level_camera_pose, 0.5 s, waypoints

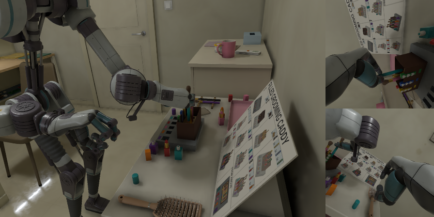R -177 366 535, 65 74 -15, 72 -67 -17, 12, tips 24 36 133, 26 81 135, 9 54 93. L 70 348 774, 45 41 79, -88 3 48, 0, tips 22 -45 153, 24 -71 155, 9 -56 78. Base. Camera 528, -3 44 90, 100 7 0
R456592384565574485572433483012t500500500i500500500m500500500 L517587444545541579412503548000t500500500i500500500m500500500 B500500500

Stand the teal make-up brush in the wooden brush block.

R456592384565574485572433483011i500499500 L518592444545541579412503548000t502491497i502508497
